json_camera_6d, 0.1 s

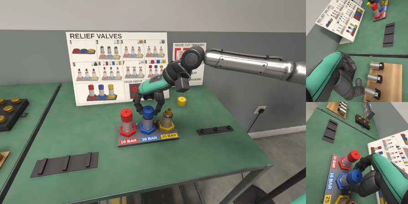R -14 30 493, -6 78 63, -98 -17 12, 30, tips 15 25 124, 23 70 125, 6 69 125, -10 41 58, -21 41 52. L -518 71 315, -5 78 63, -61 47 -63, 13, tips 17 -27 107, 17 -67 108, 6 -43 74, -10 -41 66, -22 -40 59. Base. Head -22 31. Camera 433, 6 -78 -63
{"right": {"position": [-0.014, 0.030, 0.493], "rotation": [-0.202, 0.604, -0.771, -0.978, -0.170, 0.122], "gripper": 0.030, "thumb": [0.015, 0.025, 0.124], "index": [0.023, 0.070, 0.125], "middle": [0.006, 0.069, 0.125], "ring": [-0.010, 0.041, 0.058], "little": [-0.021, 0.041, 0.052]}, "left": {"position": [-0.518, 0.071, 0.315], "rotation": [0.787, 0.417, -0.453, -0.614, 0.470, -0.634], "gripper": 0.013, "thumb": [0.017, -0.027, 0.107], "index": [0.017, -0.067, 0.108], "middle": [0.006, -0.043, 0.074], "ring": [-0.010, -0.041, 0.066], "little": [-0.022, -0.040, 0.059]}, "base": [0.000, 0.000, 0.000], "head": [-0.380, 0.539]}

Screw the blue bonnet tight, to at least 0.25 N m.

{"right": {"position": [-0.014, 0.030, 0.492], "rotation": [-0.545, 0.500, -0.673, -0.837, -0.379, 0.395], "gripper": 0.015, "thumb": [0.017, 0.045, 0.119], "index": [0.022, 0.058, 0.122], "middle": [0.005, 0.059, 0.122], "ring": [-0.010, 0.041, 0.057], "little": [-0.021, 0.041, 0.051]}, "left": {"position": [-0.518, 0.071, 0.315], "rotation": [0.787, 0.417, -0.454, -0.614, 0.469, -0.635], "gripper": 0.013, "thumb": [0.017, -0.027, 0.107], "index": [0.017, -0.067, 0.108], "middle": [0.006, -0.044, 0.073], "ring": [-0.010, -0.041, 0.065], "little": [-0.022, -0.040, 0.059]}, "base": [0.000, 0.000, 0.000], "head": [-0.378, 0.539]}
